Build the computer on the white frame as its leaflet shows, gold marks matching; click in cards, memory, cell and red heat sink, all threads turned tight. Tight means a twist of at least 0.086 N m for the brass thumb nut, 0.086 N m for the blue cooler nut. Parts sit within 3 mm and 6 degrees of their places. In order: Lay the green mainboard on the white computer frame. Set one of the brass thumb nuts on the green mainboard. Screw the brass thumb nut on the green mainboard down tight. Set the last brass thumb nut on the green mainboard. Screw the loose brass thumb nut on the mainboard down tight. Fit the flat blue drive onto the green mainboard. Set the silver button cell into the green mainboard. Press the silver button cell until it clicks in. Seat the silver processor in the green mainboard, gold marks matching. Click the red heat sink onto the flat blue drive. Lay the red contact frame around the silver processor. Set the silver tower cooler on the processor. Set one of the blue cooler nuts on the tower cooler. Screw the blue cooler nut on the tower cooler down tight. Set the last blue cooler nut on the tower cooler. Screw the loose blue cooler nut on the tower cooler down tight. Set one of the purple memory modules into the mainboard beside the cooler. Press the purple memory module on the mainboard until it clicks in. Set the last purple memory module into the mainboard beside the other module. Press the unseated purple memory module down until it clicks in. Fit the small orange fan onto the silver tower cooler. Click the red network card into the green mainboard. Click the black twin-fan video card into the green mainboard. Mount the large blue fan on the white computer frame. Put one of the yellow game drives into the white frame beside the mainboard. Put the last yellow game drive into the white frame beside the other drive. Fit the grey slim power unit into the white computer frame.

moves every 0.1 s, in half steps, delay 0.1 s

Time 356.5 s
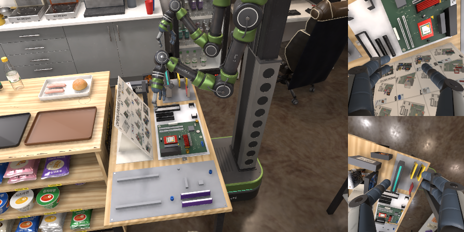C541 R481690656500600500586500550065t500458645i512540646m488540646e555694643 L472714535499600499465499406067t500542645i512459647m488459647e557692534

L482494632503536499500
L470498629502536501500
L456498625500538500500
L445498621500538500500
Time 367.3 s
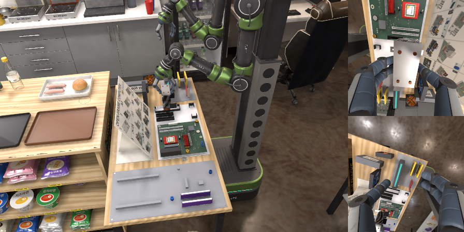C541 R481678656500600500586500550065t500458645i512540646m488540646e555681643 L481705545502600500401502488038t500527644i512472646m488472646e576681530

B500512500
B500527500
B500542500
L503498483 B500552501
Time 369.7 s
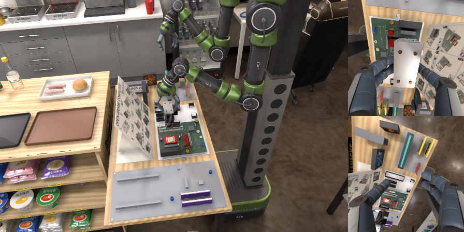C541 R485678618500600500586500551065t500458645i512540646m488540646e559681606 L485705508501600500401501488038t500527644i512473646m488473646e580681493

L503542502
L503556502
L503564502
L504566500
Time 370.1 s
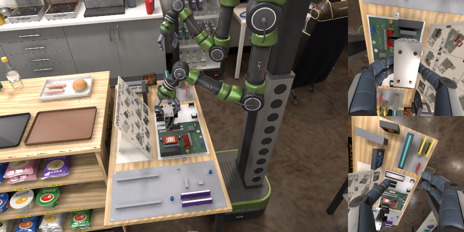C541 R485678618500600500586500551065t500458645i512540646m488540646e559681605 L485711508501600500401501488038t500527644i512473646m488473646e582681492

L504558500
L503544499
L502528501
L502514501
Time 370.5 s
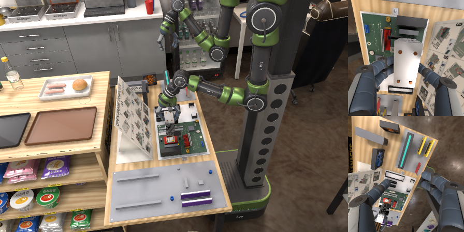C541 R485678618500600500586500551065t500458645i512540646m488540646e559681605 L485721508502600500401502488038t500527644i512473646m488473646e585681492

L503506499
Lt500474491i500523492m500523492
hold
hold
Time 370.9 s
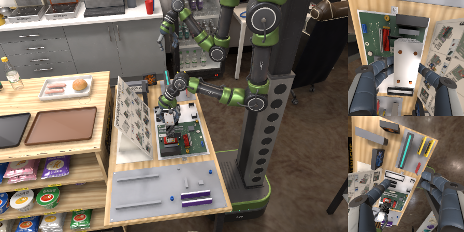C541 R485678618500600500586500551065t500458645i512540646m488540646e559681606 L485724508501600500401501488038t500527644i512473646m488473646e586681492

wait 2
L503498499498502499500
L503502499
L503506499
L503508499
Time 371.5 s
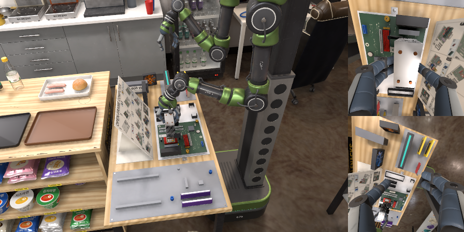C541 R485678618500600500586500551065t500458645i512540646m488540646e559681605 L485724508502600499401502488038t500528644i512473646m488473646e586681492

L503508499
L503510499
L503510499
L503512499
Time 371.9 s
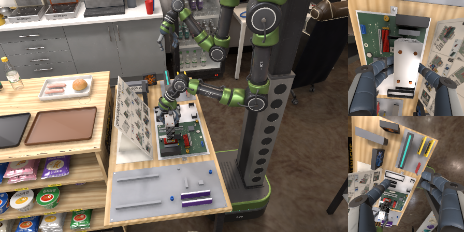C541 R485678618500600500586500551065t500458645i512540646m488540646e559681605 L485727508502600499401502488038t500528644i512473646m488473646e586681492

L502510501
L502510501
L502510501
L501508498
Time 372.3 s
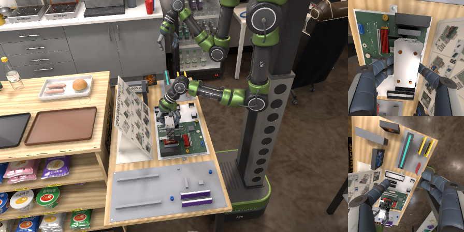C541 R485678618500600500586500551065t500458645i512540646m488540646e559681605 L485729508502600499401502488038t500528644i512473646m488473646e586681492

L503506499
L503502499
L503502499
L503504499
L503496499
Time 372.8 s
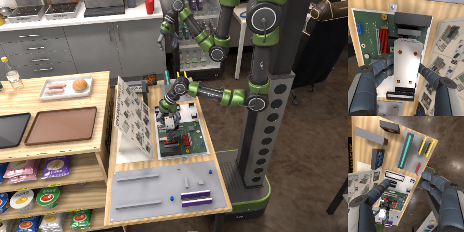C541 R486677618500600500586500551065t500458645i512540646m488540646e559681605 L485730508502600499401502489038t500528644i512473646m488473646e586681492

hold
hold
hold
hold
hold
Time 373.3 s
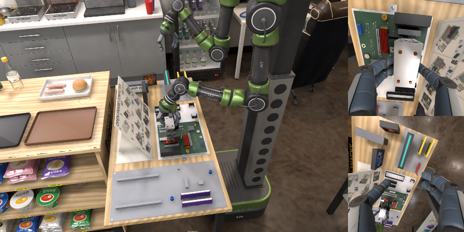C541 R485678618500600500586500551065t500458645i512540646m488540646e559681606 L486730508502600499401502489038t500528644i512473646m488473646e586681492

L500500500t500476492i500521493m500521493
Lt500489498i500510498m500510498
Lt500501500i500499500m500499500
L503500499t500502500i500498500m500498500
Lt500502500i500497500m500497500
Lt500503500i500497500m500497500
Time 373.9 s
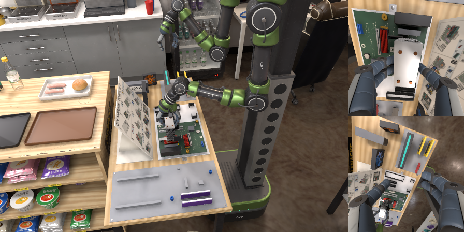C541 R486678618500600500586500551065t500458645i512540646m488540646e559681605 L485730508502600499401502488042t500530645i512471646m488471646e586681492

Lt500506500i500494500m500494500
hold
hold
hold
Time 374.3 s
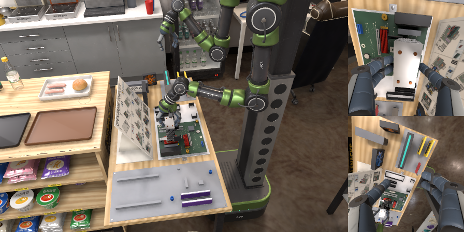C541 R485678618500600500586500551065t500458645i512540646m488540646e559681606 L485730508502600499401502488053t500535645i512465646m488465646e586681492

Lt500501500
L501490498
L501480498
L503466499
L503458499
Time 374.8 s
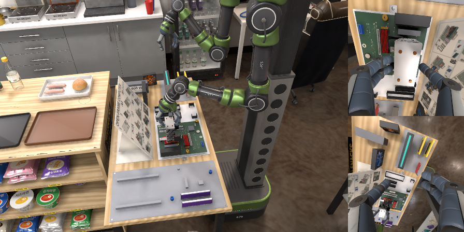C541 R485678618500600500586500551065t500458645i512540646m488540646e559681606 L485728508502600499401502488055t500536645i512465646m488464646e586681492

L503460499
L502468501
hold
L502490501
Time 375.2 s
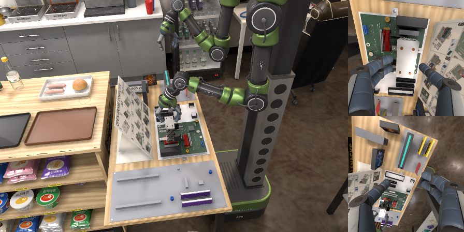C541 R485678618500600500586500551065t500458645i512540646m488540646e559681606 L485722508502600499401502489055t500536645i512465646m488464646e585681492

hold
L501498498
hold
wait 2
L503490499
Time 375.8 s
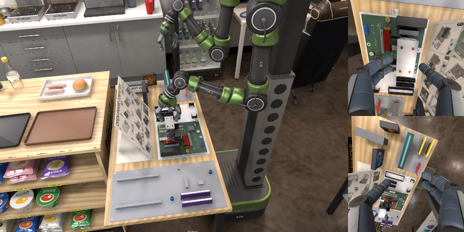C541 R485678618500600500586500551065t500458645i512540646m488540646e559681606 L485722508502600499401502488055t500536645i512465646m488464646e585681492

L503482499
L503476499
L502478501
hold
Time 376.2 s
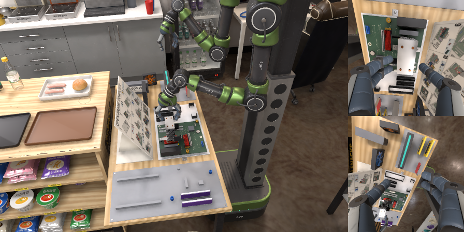C541 R485678618500600500586500551065t500458645i512540646m488540646e559681606 L485719508502600499401502488055t500536645i512465646m488464646e585681492

hold
hold
hold
B500496500
B500486500
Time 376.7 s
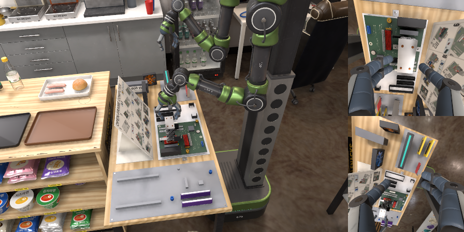C541 R485678618500600500586500551065t500458645i512540646m488540646e559681606 L485718508502600499401502488055t500536645i512465646m488464646e584681492

B500472500
B500459500
B501450500
B501446500
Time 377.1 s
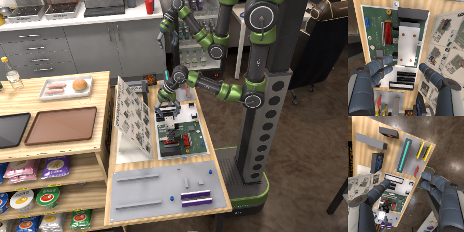C541 R485677627500600501586500551065t500458645i512540646m488540646e558681616 L484718517502600500401502488055t500536645i512465646m488464646e583681502

B501448501
B500456501
B500468500
B500482500
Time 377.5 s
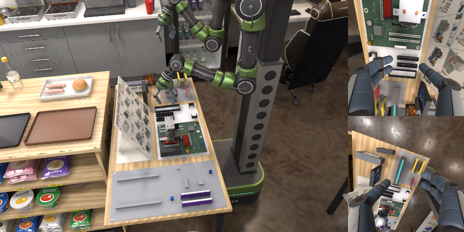C541 R481678652500600499586500551065t500458645i512540646m488540646e555681638 L481718541502600499401502488055t500536645i512465646m488464646e580681524

hold
hold
hold
hold
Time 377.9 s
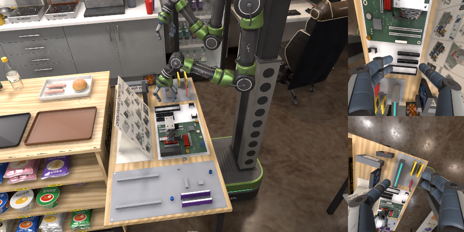C541 R481677655500600500586500551065t500458645i512540646m488540646e555681642 L481718544502600499401502488055t500536645i512465646m488464646e580681529

hold
hold
hold
hold
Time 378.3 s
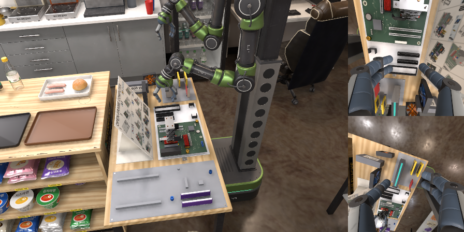C541 R481678655500600500586500551065t500458645i512540646m488540646e555681642 L481718544502600499401502488055t500536645i512465646m488464646e580681529

hold
L509500485500494500500t500497500i500503500m500503500
L518500471498488499500t500489500i500511500m500511500
L532502449497478498500i500512500m500512500
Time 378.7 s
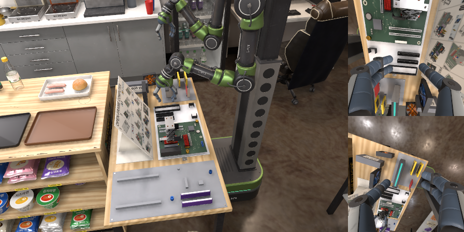C541 R481677655500600500586500551065t500458645i512540646m488540646e555681642 L481718544502600499401502488054t500536645i512465646m488465646e580681529

L542502429498472496500t500489500i500512500m500512500
L553504411496464495500t500497500i500503500m500503500
L560504396494458494500t500485496i500511497m500511497
L564504389494454494500t500499500i500501500m500501500
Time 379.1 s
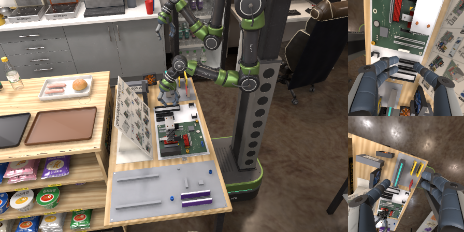C541 R481678655500600500586500551065t500458645i512540646m488540646e555681642 L487718534504600499404503473030t500524645i512477646m488477646e586680529

L566504386494452494500t500488496i500510497m500510497
L566504386494452494500t500504503i500498502m500499502
L566504386493452493500t500494499i500505499m500505499
L566504386493452493500t500506503i500496502m500496502
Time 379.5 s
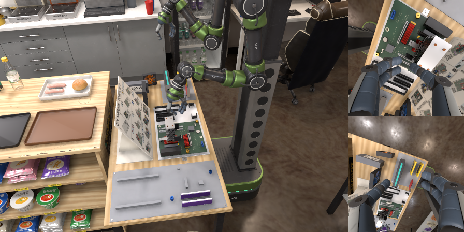C541 R481677655500600500586500551065t500458645i512540646m488540646e555681642 L498719515508600498415505448015t500515643i512484645m488484645e593679532

L566504386493454493500
L566504386493454493500
L567506384493454493500
L566510386493452493500
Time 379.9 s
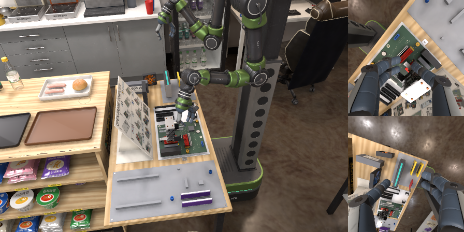C541 R481678655500600500586500551065t500458645i512540646m488540646e555681642 L509720496512599497432506427023t500520646i512481647m488481646e595678537

L564516385493452493500
L563524386493452493500
L562534388493452493500
L560548391493452493500
